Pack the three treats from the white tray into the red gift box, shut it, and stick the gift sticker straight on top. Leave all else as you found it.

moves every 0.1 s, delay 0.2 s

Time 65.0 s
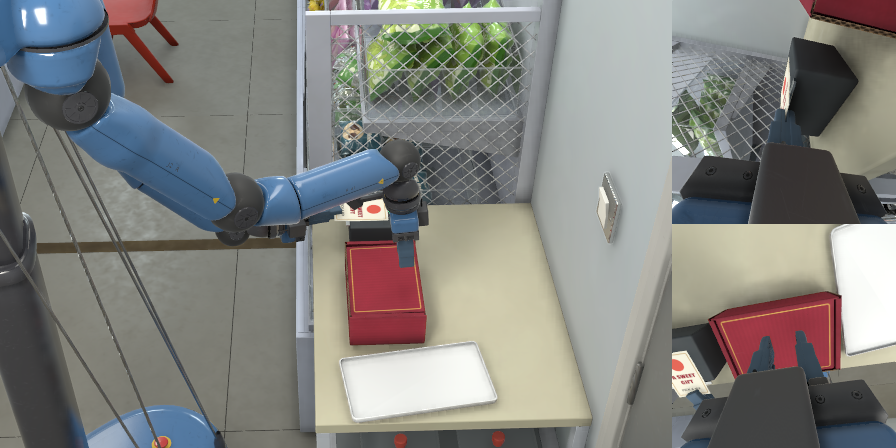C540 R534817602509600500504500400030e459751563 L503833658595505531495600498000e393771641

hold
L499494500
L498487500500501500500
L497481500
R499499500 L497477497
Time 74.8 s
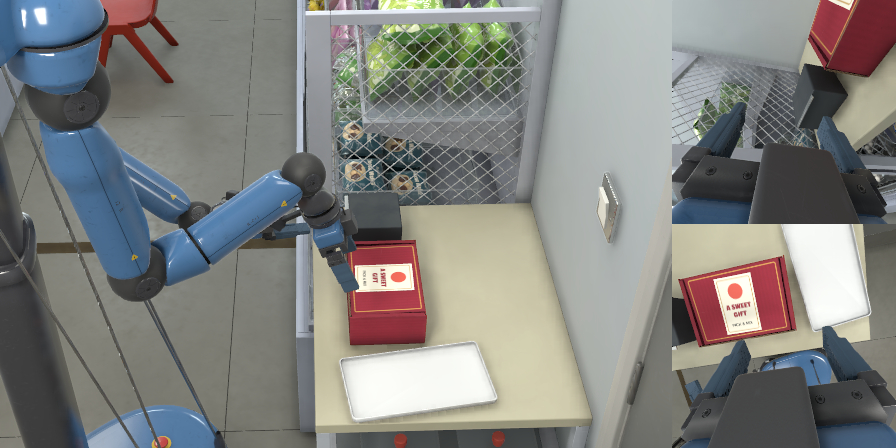C540 R508806582534594501503500400094e421770542 L488818641595511529489599496094e369768649

hold
hold
hold
hold
hold
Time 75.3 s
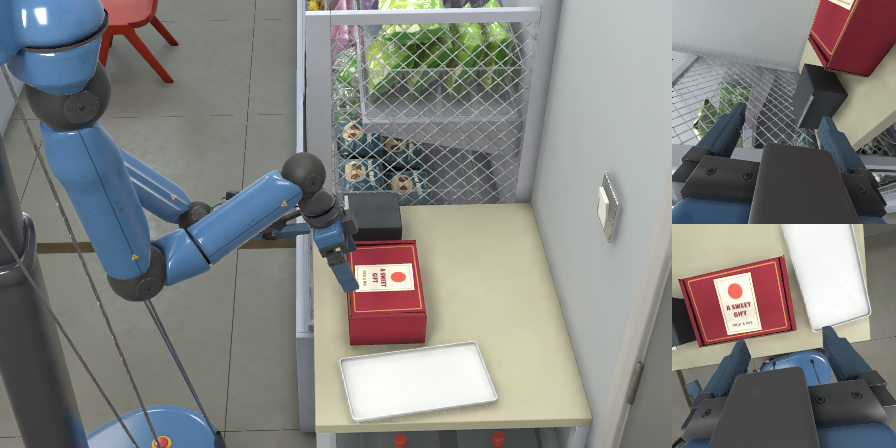C540 R508806582534594501503500400094e421770542 L488818641595511529489599496094e369768649

done
